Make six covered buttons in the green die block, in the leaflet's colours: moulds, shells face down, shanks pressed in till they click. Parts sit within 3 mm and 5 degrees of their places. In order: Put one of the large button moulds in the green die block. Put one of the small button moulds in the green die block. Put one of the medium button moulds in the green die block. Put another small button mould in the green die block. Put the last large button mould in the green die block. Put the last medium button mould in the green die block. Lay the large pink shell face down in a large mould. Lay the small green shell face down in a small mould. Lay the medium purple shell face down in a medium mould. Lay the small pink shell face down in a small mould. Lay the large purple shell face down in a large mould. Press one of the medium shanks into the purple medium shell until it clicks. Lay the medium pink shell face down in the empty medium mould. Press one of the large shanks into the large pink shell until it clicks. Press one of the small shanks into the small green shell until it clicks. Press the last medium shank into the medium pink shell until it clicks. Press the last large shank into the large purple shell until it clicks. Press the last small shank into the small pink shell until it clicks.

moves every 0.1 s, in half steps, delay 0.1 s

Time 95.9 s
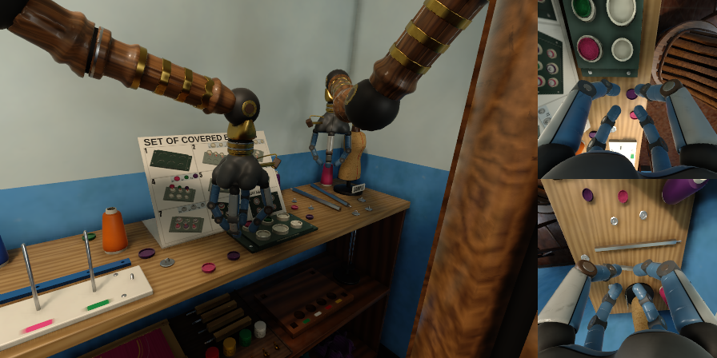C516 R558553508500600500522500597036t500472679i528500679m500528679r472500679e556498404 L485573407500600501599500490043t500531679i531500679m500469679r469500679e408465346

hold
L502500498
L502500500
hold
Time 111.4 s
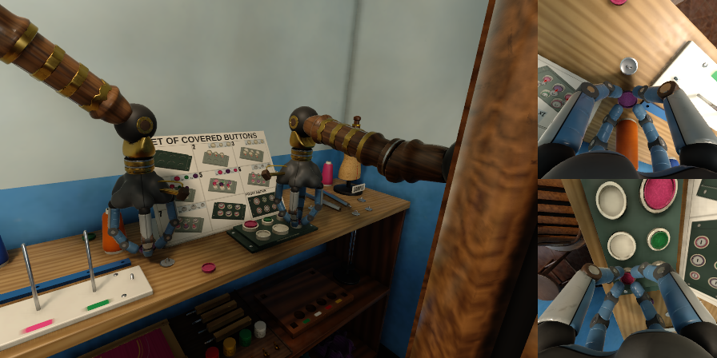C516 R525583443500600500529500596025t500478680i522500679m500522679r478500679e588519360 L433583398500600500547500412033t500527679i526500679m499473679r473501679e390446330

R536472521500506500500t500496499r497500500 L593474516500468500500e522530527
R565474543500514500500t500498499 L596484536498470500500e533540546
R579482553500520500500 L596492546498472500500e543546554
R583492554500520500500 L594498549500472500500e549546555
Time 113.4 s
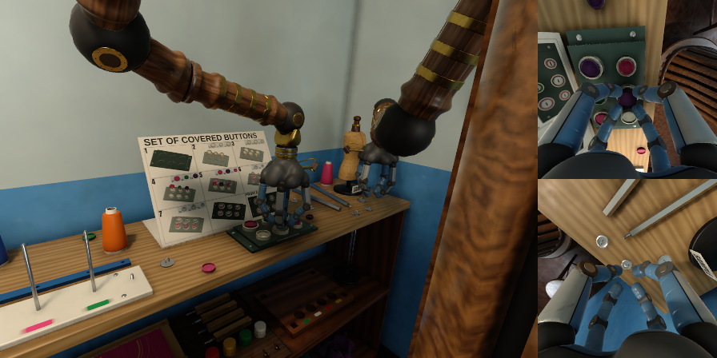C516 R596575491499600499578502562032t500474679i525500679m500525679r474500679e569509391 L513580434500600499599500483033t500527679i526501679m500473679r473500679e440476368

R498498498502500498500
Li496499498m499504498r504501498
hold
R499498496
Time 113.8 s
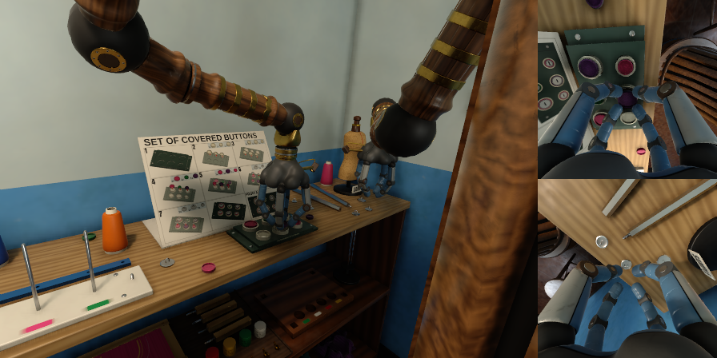C516 R596575491500600500578500562032t500474679i525500679m500525679r474500679e569509390 L513581434500600500599500483033t500527679i526501679m500473679r473500679e440476368

R497498494 L497498496
R497496494 L495498497
hold
hold
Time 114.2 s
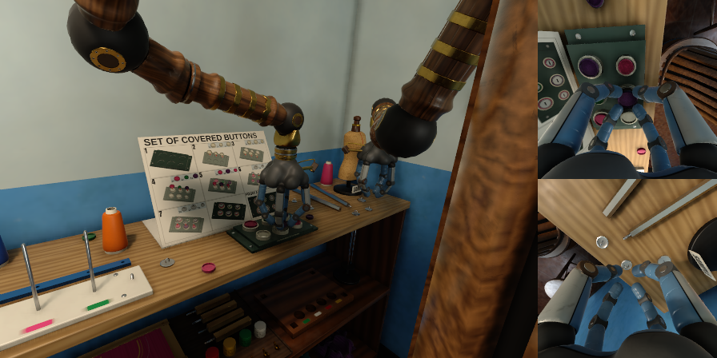C516 R595575491500600500578500562032t500474679i525500679m500525679r474500679e569509390 L513581434500600500599500483033t500527679i526500679m499473679r473501679e439476368

hold
R497532496500490500500t500505500i496500500m500496500r504500500 L500502498
R497560494500482500500t500503499i496500498m500496498r505500498 L500504498
R499556494t500502500i498500500m500498500r503500500 L499506496i497501498m501504498r504499498
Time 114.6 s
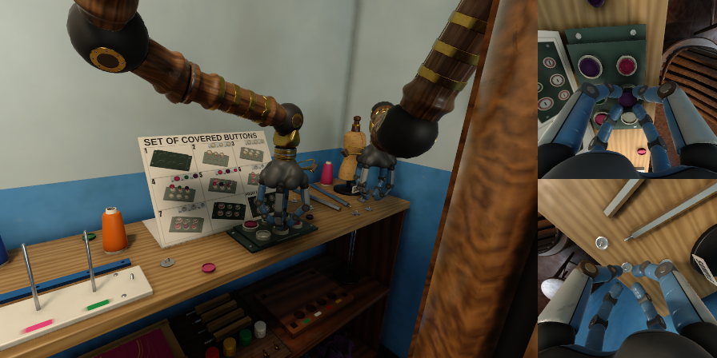C516 R595580491500600499575500566028t500476679i524500679m500524679r476500679e569510390 L513581434500600500599500483033t500527679i526500679m499473679r473501679e440476368

R499538496502496500500t500501499i498500499m500498499r502500499 L497506496
R499524496t500502499i497500499m500497499r503500499 L497506496
R499512496t500499500i501500500m500501500r501500500 L500506498
R500504498t500501500i498500499m500498499r503500499
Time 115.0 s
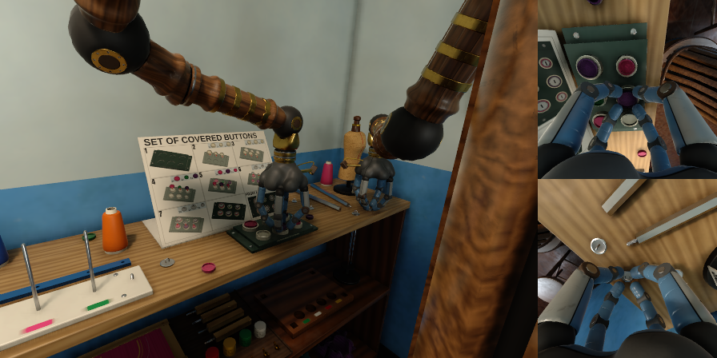C516 R595588491500600500573500569023t500478678i521500677m500521678r479500678e571510389 L512583434500600500599500483033t500527679i527501678m500473679r473500679e440477368

R500500498t500501500
hold
hold
Rt500503501i499500502m500499502r500500501 Lt500498499i497500499m500503498r503501499
R499496496m500499502r502500501 L497498496t500499500i499500500m500501500r501500500
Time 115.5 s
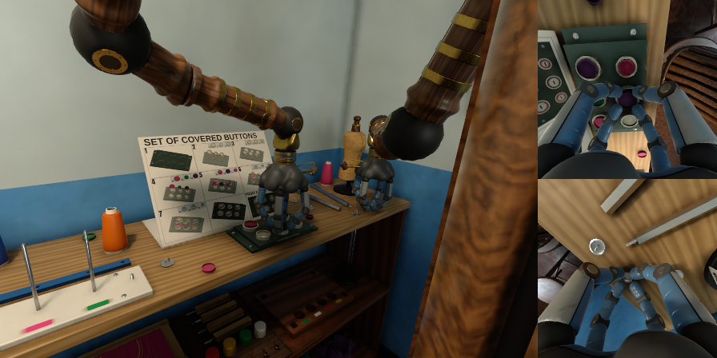C516 R595589491500600500573500569021t500479678i520500677m500520677r481500677e571510389 L513583434500600500599500483033t500527679i526501678m500473679r473500678e440477368

Rt500503500i498500501m500498501 L497496496t500501500i501500500m500499500r499500500
Rt500505500i495500500m500495500r504500500 L500494498t500502500i501500500m500499500r499500500
Ri495500500m500495500r504500500 L500484498t500502500i502500500m500498500r498500500
Rt500504500i495500500m500495500r504500500 L495474493t500503500i503500500m500497500r497500500
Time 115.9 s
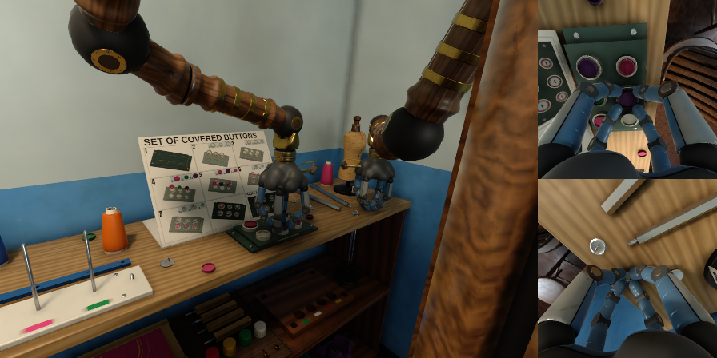C516 R595588491500600500573500569014t500484679i518500679m500518679r483500679e571511389 L512582434500600500599500483036t500528679i528501679m500472679r472500679e440476368

Rt500505500i494500499m500494499r505500500 L473468472i503500500m500497500r497500500
Rt500505500i493501499m500493499r503500500 L453470446t500502500m500497500
Rt500500499m500493499r500500499 L439480430e433500441
Rt500503498i496500497m500496497r505500497 L434490427t500501500i501499500r499500500e434502435
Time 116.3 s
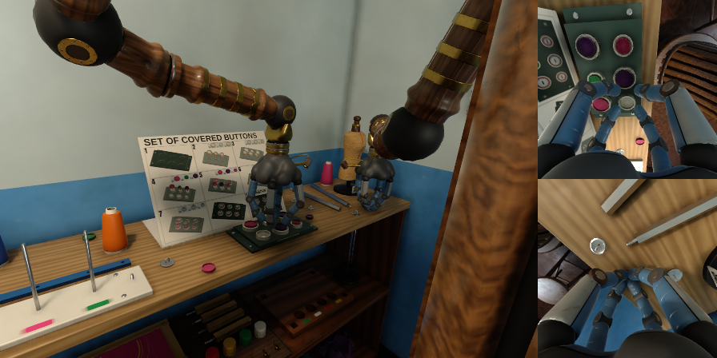C516 R595588491500600500573500569008t500487680i515500680m500514680r485500680e571511389 L505576427500600501599500483042t500531679i531501679m500469679r469500679e431474363

Rt500505497i493500495m500492495r508500496 L434496427e438496437
L434496427e440490436
Rr509500496 L436494427e442484436
L436492427e444482436
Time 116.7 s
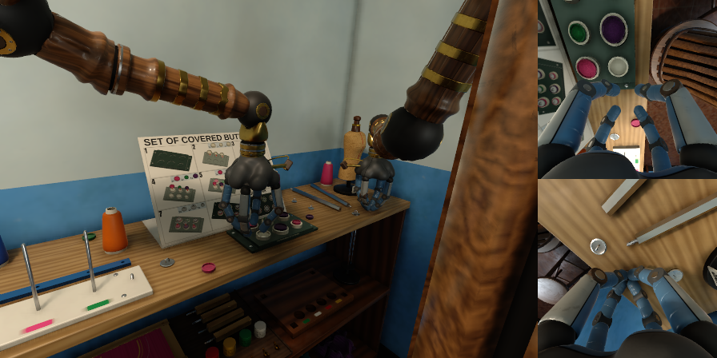C516 R595588491500600500573500569007t500487679i514499679m500514680r485500680e571511389 L491575411500600501599500483044t500532679i531500679m500468679r468500679e416474348

R500502498 L434492427e445478433
L434494427e449476433
L437496433e454474436
L446496439e461476443
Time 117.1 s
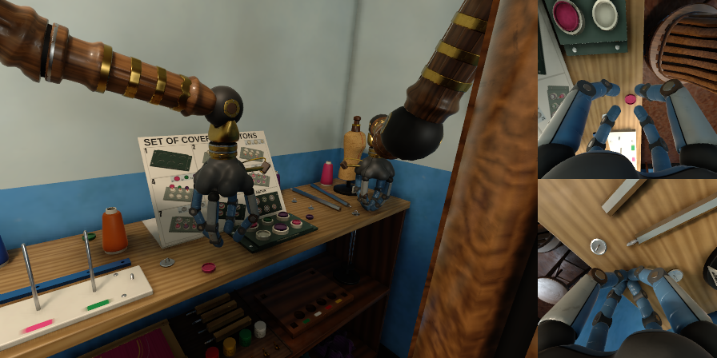C516 R595588490500600500573500569007t500487679i515500679m500514680r485500680e571510389 L476573395500600501599500483044t500532679i531500679m500468679r468500679e403469332

L468498462
hold
hold
hold
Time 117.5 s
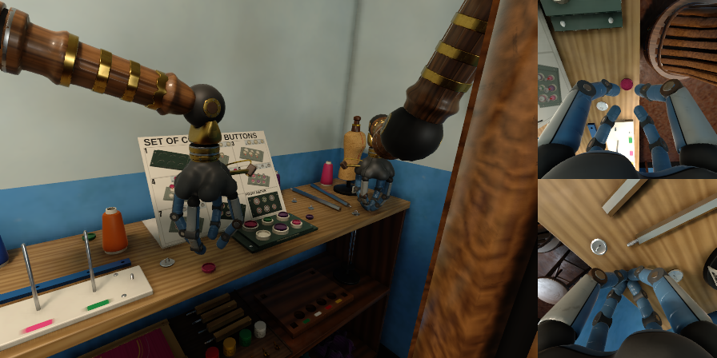C516 R595588490500600500573500569007t500487679i515500679m500514680r485500680e571511389 L470573389500600500599500483044t500532679i531500679m500468679r468500679e398465323

L502498500
R500502498500500502500
hold
hold
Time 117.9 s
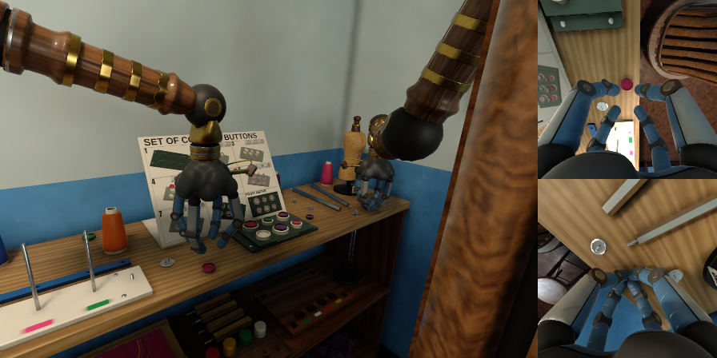C516 R595588490500600500573500569007t500487679i514500679m500514680r485500680e571511389 L470573389500600500599500483044t500532679i531500679m500468679r468500679e398465324

hold
hold
L504500499
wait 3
L500544500m500501500
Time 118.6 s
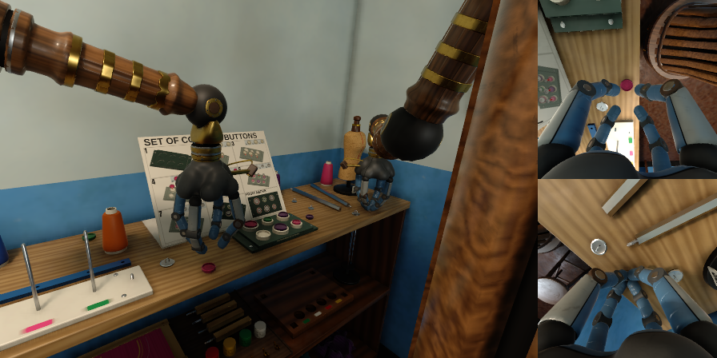C516 R595588490500600500573500569007t500487679i514500679m500514680r485500680e571511389 L471573389500600500599500483044t500532679i531500679m500468679r468500679e398466324

L500584502e527538504
L502572500e525534502
L500538500e514518500
L500520498
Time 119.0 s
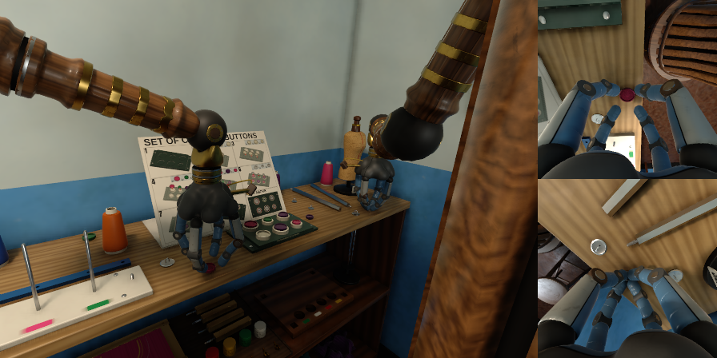C516 R595588490500600500573500569007t500487679i514500679m500514680r485500680e571511389 L470586389500600499599500483043t500532679i531500679m500469679r468500679e402471325

L502512498
L502506498
hold
hold
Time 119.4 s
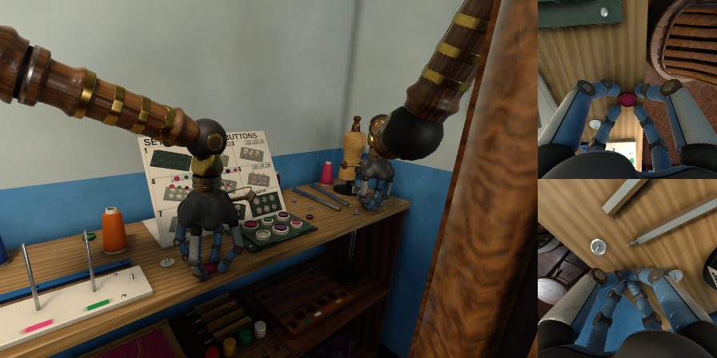C516 R595588490500600500573500569007t500487679i514500679m500514680r485500680e571510389 L470589389500600500599500483042t500531679i531500679m500469679r468500679e403473325

Lt500495500i495500500m500505500r505500500
hold
Lt500495500m500505500r505500500
Lt500495500i495500500m500505500r505500500
Lt500495500i495500500m500505500r505500500
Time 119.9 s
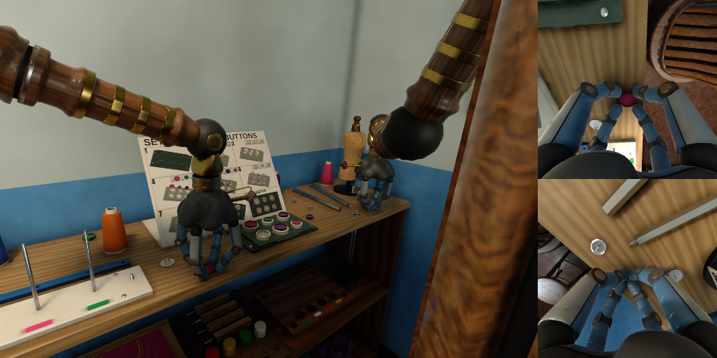C516 R595588490500600500573500569007t500487679i514500679m500514680r485500680e571510389 L470589389500600500599500483033t500526679i527500679m500474679r473500679e403473324

Lt500495500i495500500m500505500r505500500
Lt500500499i495500500m500501500r501500500
Lt500497498i496500498m500505498r504500498
hold
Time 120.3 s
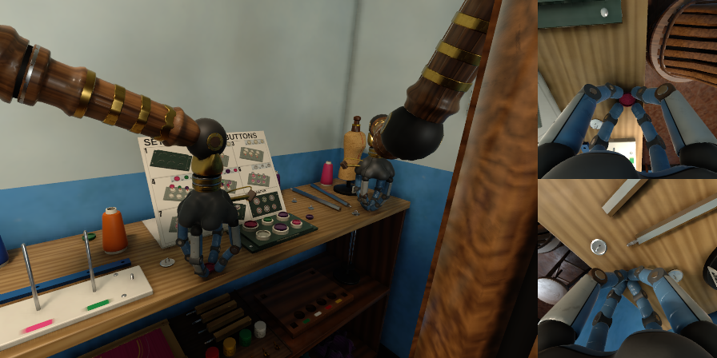C516 R595588490500600500573500569007t500487679i514500679m500514680r485500680e571510389 L470589389500600500599500483029t500524679i524500680m500476680r475500680e403472325

hold
Lm500504498
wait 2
L502490498
L502478500
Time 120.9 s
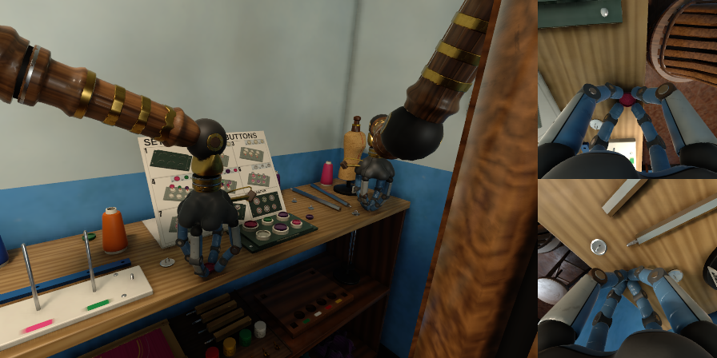C516 R595588490500600500573500569007t500487679i514500679m500514680r485500680e571510389 L470589389500600500599500483028t500524679i524500679m500476679r476500679e403473325

L512468512
L527464528
L541462546e521504547
L551462559e531508560
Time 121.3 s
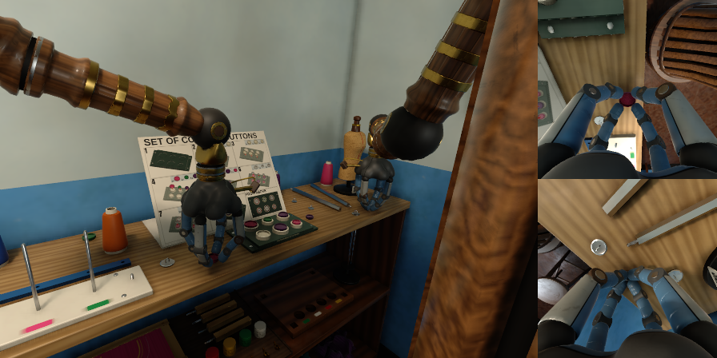C516 R595588490500600500573500569007t500488679i514500679m500514680r485500680e571510389 L473583393500600500599500483028t500524679i524500679m500476679r476500679e403471328

L561472568e541510571
L565482571e551514573
L566490573
R502502498 L563494571
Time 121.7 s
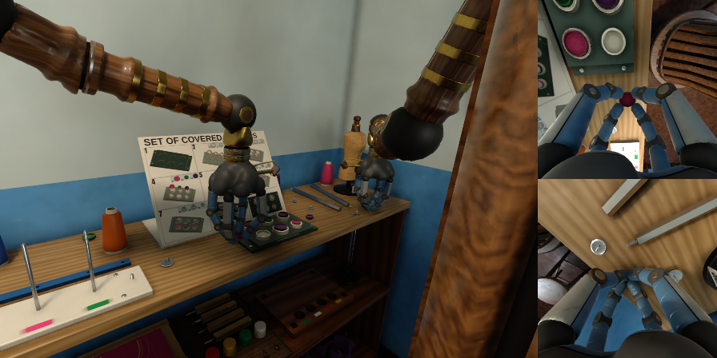C516 R595588491500600500573500569007t500487679i514500679m499514680r485500680e571511389 L486577407500600499599500483028t500524679i524500679m500476679r476500679e412473342

L561496568
L554500561e555508554
L534512535
L511524508
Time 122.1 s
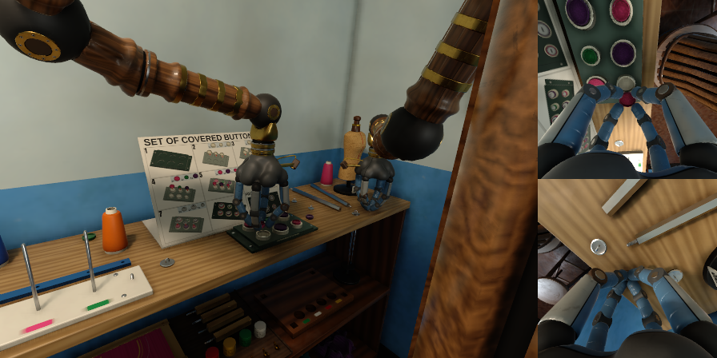C516 R595588491500600500573500569007t500487679i514500679m499514680r485500680e571511389 L499576423500600499599500483028t500524679i524500679m500476679r476500679e425474358

L498522498
L497512496
L497504496
hold
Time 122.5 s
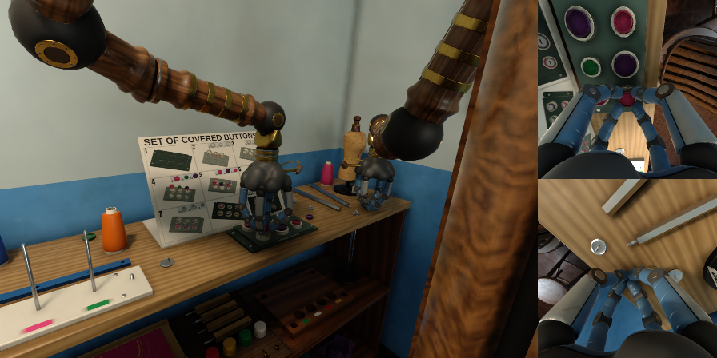C516 R595588491500600500573500569007t500487679i515500679m500514680r485500680e571511389 L501580424500600500599500483028t500524679i524500679m500476679r476500679e428476358

L500500498
hold
hold
Li497501498
hold
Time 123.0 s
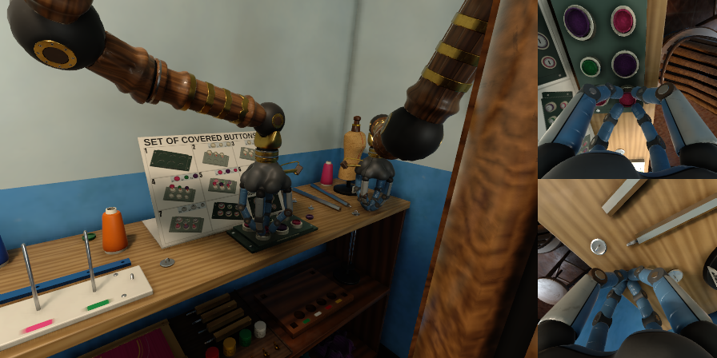C516 R595588491500600500573500569007t500487679i515500679m500514680r485500680e571511389 L500581424500600500599500483028t500524679i524500679m500476679r476500679e428476358

L499498496
hold
hold
hold
L500502500
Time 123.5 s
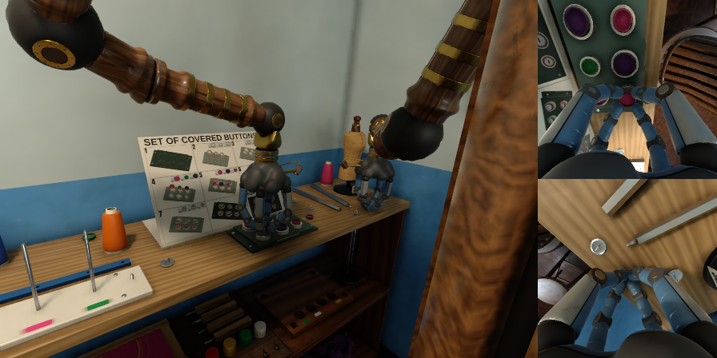C516 R595588491500600500573500569007t500487679i515500679m500514680r485500680e571511389 L500581424500600500599500483028t500524679i524500678m500476679r476500679e427476358

L502506500
L502506498
L500504498
L500506498
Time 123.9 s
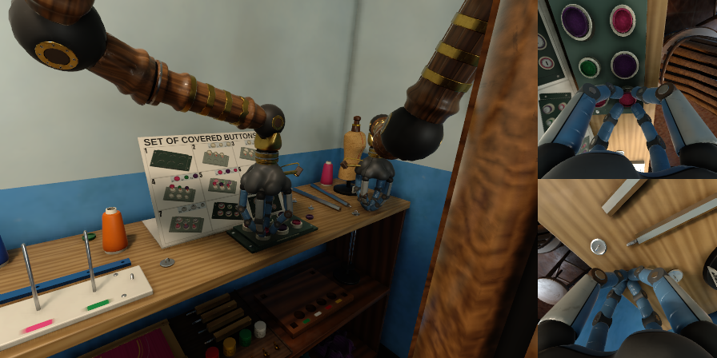C516 R595588491500600500573500569007t500487679i515500679m500514680r485500680e571511389 L501582424500600500599500483028t500524679i524500678m500476679r476500679e428477358

L500506498
L500504498
L500500498
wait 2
R500490498 L500498498t500499499i498500499m500502499r502500499
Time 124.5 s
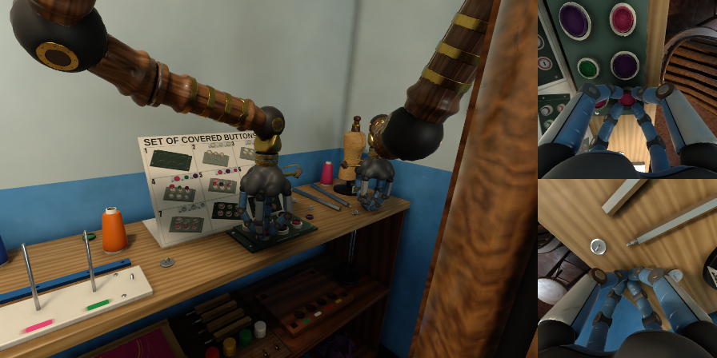C516 R595588491500600500573500569007t500487679i515500679m500514680r485500680e571511389 L500583424500600500599500483028t500524679i524500678m500476679r476500679e428477358

R497478496 Lt500499500i499500500m500500501r500500501
R480468489500498500500 L500496498t500501500i501500500m500499500r499500500
R458462478500494500500 L499494496t500502500i502500500m500498500r498500500
R435460469500492500500 L499484496t500503500i503500500m500498499r498500499
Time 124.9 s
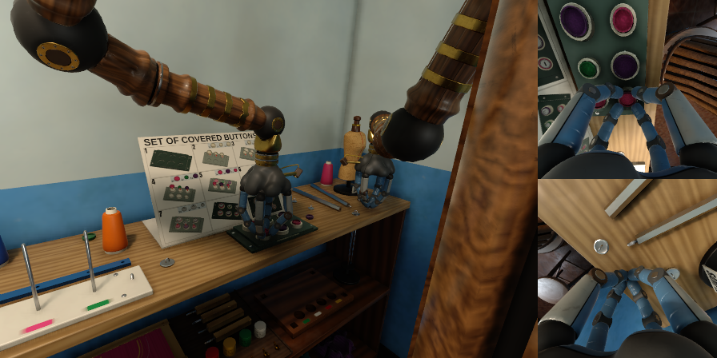C516 R593584490499600500572500569007t500488679i514500679m499514680r485500680e571511387 L501583425500600500599500483029t500524679i524500679m500475680r475500680e428477358

R417462462500490500500e488508463 L493474493500498500500t500503500i503500500m500497500r497500500
R408470455500490500500 L466470479500492500500m500497500r497500500
R402482454498490500500 L438472463500488500500i502500500e448494447
R400490454498490500500 L420482453500484500500t500501500
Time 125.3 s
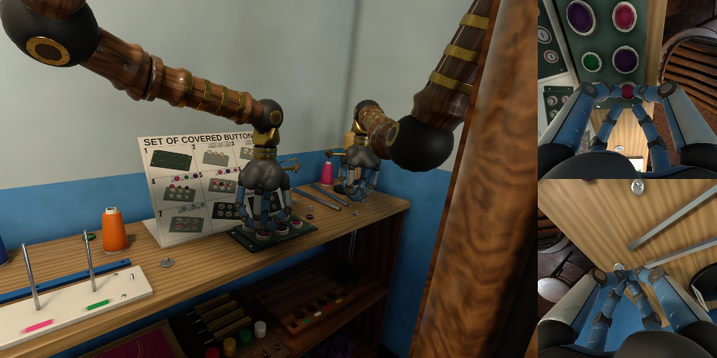C516 R576576483500600501567499574007t500487679i514500679m499514680r485500680e571514377 L498578423500600500599500486035t500528679i527500679m500473679r472500679e424475356

R400494452498490500500 L415494448500482500500
R402498452498490502500 L414498450500482500500
R402498454498492502500 L416500452498482500500e453492428
R402498454498492502500 L416500452498482500500e458494425
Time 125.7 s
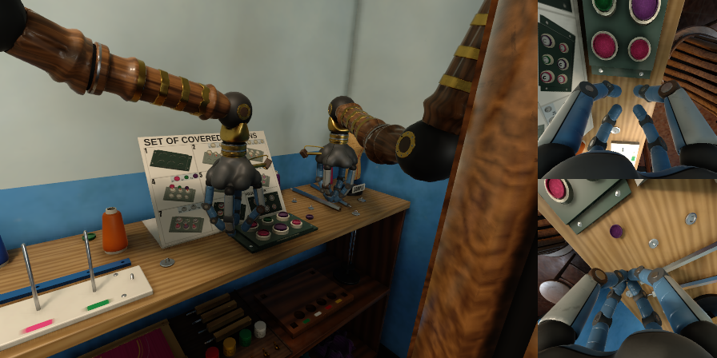C516 R554575473500600501561499579007t500487679i514500679m499514680r485500680e572516370 L479576412500600501600500498037t500529679i528500679m500472679r471500679e411473340

R402498454498490502500 L416498450498482500500e459488427
R404498456498490500500 L416496450498482500500e461482429
R404496456500492500500 L418494452498482500500e467482430
R407494457500492502500 L420494455500482500500e472482435
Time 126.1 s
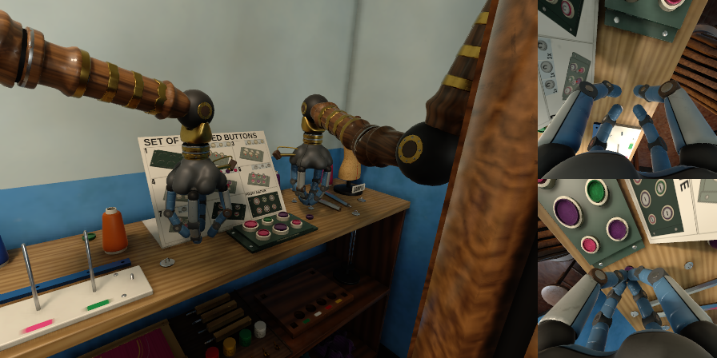C516 R532575463501600500556500583007t500487679i514500679m499514680r485500680e570516366 L460575401500600500599500513037t500529679i528500679m500472679r471500679e401471322

R419498462498492502500 L431496460500486500500e478482445
R454512477498494502500 L462496475498492500500e490490471
R489524494
R504524501500500502500
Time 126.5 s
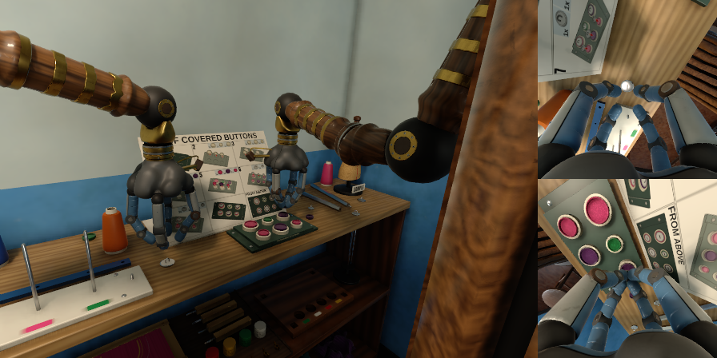C516 R515575455500600500551500586007t500487679i514500679m499514680r485500680e565514364 L445575393501600500597499523037t500529679i528500679m500472679r471500679e396467309

R506514501 L506498501500500502500
R504506499
R502500498
L500500498
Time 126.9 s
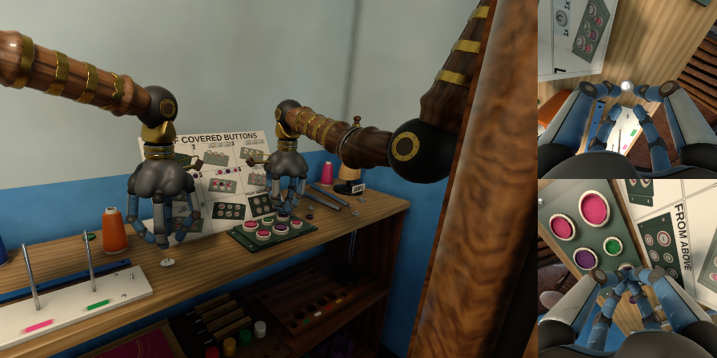C516 R515579456500600500551500586007t500487679i514500679m499514680r485500680e566515364 L445575394500600500597500523037t500529679i528500679m500472679r471500679e396467309

hold
hold
hold
R504500501 L504498501
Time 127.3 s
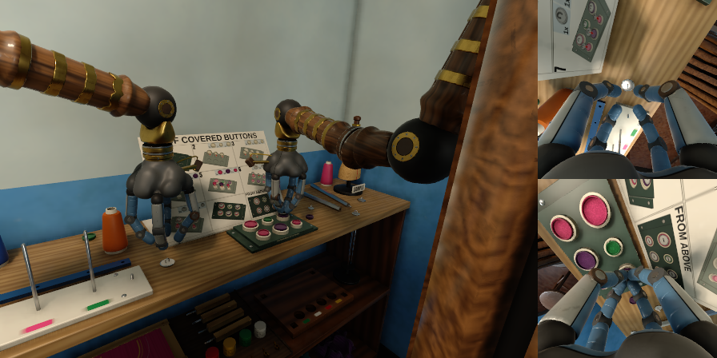C516 R515579455500600500551500586007t500487679i514500679m499514680r485500680e566515364 L445575393500600500597500523037t500529679i528500679m500472679r471500679e396467309

R506500501 L506498501
R506500501
L504498499
hold
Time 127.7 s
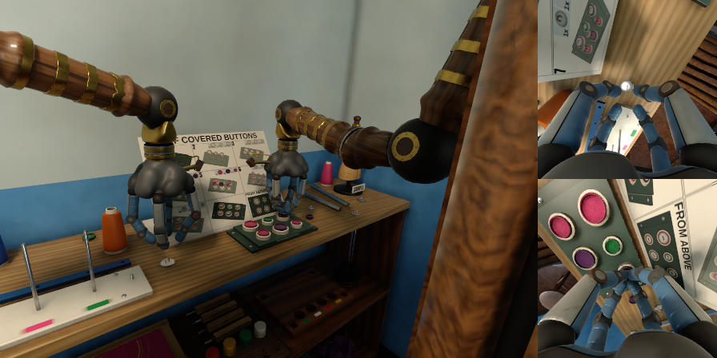C516 R515579456500600500551500586007t500487679i514500679m499514680r485500680e566515364 L445575394500600500597500523037t500529679i528500679m500472679r471500679e396467310

hold
R502502498 L502530498500508500500t500495500i496500500m500505500r505500500
R502506498 L502560498500516500500t500497499i497500499m500504498r504500498
R502508498 L502556498t500495498i494500498m500507497r507500497
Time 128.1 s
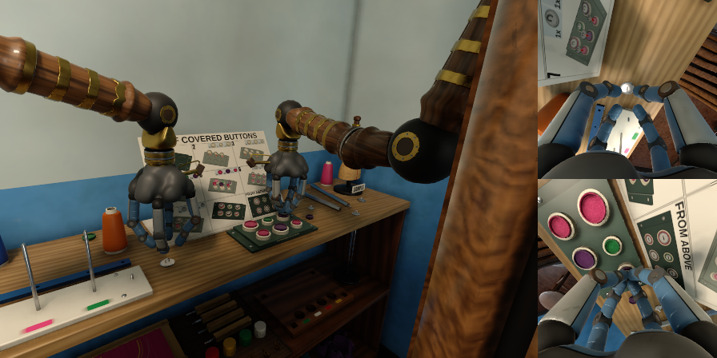C516 R515580456500600500551500586007t500487679i514500679m499514680r485500680e566515364 L445580394500600500598500519033t500527679i527500679m500473679r473500679e397468311

R502506500 L502536500t500499500i501500500m500501500r501500500e513520506
L504522497t500497499i497500499m500504499r503500499e510516502
R504502497 L502514498t500497499i496500499m500504499r504500499e507510503
Lt500501501i501500501m500499501r499500501e505504503
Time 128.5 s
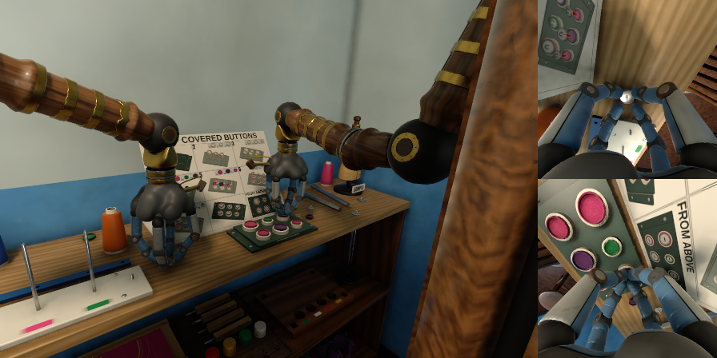C516 R515581456500600500551500586007t500487679i514500679m500514680r485500680e566515364 L445588394500600500599500516026t500523678i524500678m500478678r477500678e399471312

L504500499t500499499i498500499m500502499r502500499
Lt500501502i502500502m500497502r498500502
Lt500500501
Lt500501501
hold
Lt500497500i497500500m500503500r503500500
R502500500t500502498i495500497m500495496r505500496 Lt500495500i494500500m500505500r505500500
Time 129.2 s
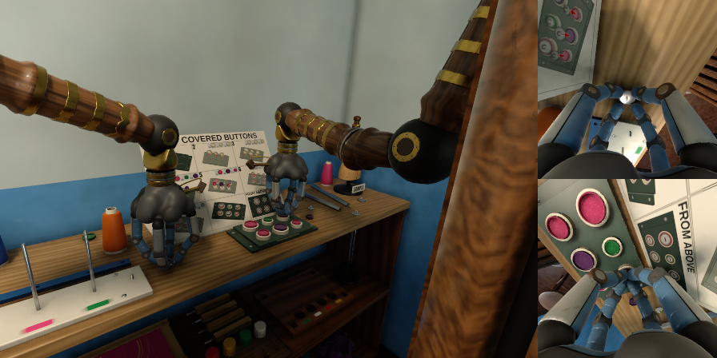C516 R515581456500600500551500586007t500487679i515500679m500514680r485500680e566515364 L445588394500600500599500516027t500523679i524500679m500477679r476500679e400472312

R502498500t500498499i500500499m500500498r500500498 Lt500495500m500505500r505500500
R504492499t500495500i503500500m500504499r497500499 Lt500495500i494500500m500506500r506500500
R504486499t500494501i504500500 Lt500495500i494500500m500506500r506500500
R504490497t500495500r497500500 Lt500495500i493500499m500506499r506500499
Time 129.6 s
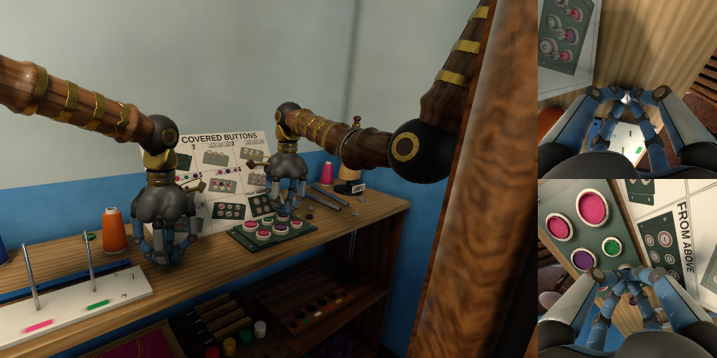C516 R515580456500600500551500586010t500485678i515500679m500515678r484500679e566515364 L445588394500600500599500516017t500518679i520500680m500481679r481500679e399472312

Rt500498500 Lt500495500i493500499m500502499r502500499
R502498500r499500500 Lt500498498i494500497m500505497r506500497
Rt500501500 Lt500496497i491500495m500509495r510500495
Lr510500495
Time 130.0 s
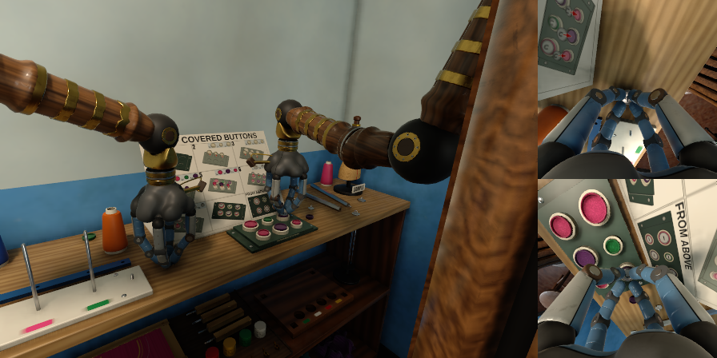C516 R515579456500600500551500586017t500481679i518500679m500518679r481500679e566515364 L445588394500600500599500516013t500515680i517500681m500482680r482500680e399472312

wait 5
R502498498
hold
hold
hold
Rt500505500i495500500m500495500r505500500
hold
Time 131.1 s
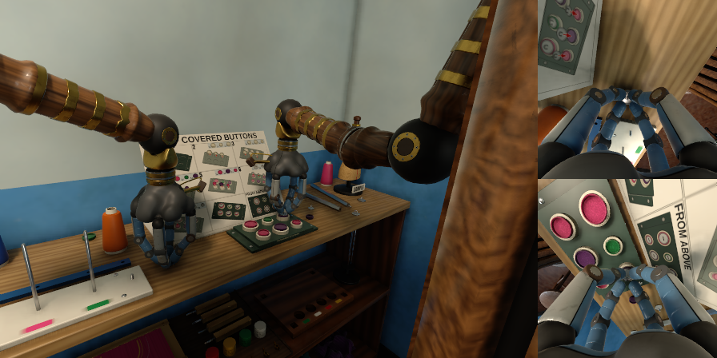C516 R515579456500600500551500586017t500482679i518500679m500518679r481500679e566515364 L445588394500600500599500516013t500516679i517500680m500483680r482500680e399472312

Rt500505500i494500500r505500500
Rt500505500i494500500m500494500r505500500
Rt500505500i494500499m500495500r505500500
Rt500505500i493500499m500494500r506500500
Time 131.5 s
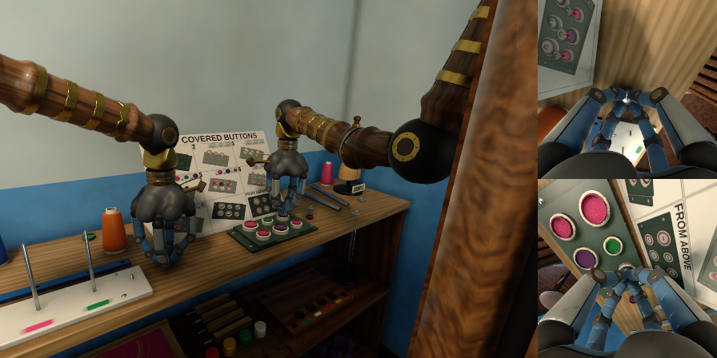C516 R515579456500600500551500586006t500487679i513500680m500513679r486500679e566515364 L445588394500600500599500516013t500516679i517500680m500483680r482500680e399472312

Rt500506499m500493499r507500499
Rt500508495i487500493m500488493r512500493
Rt500508495i488500493m500488493r512500493
Rt500508496i487499494m500489494r511501494
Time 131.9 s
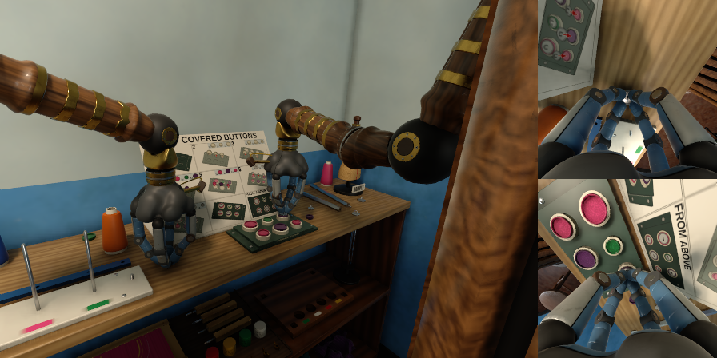C516 R515579456500600500551500586000t500490680i511501681m500510681r489499681e566515364 L445588394500600500599500516013t500516679i517500680m500483680r482500680e399472312

R502504500i488498494m499490495
R502508500
R504512499
R504516499t500507496
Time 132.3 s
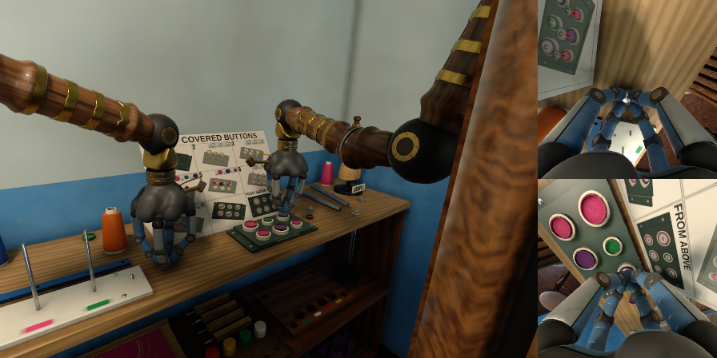C516 R515579456500600500551500586000t500492680i510502681m501508679r491497679e566515364 L445588394500600500599500516013t500516679i517500680m500483680r482500680e399472312

R504516497
hold
hold
hold
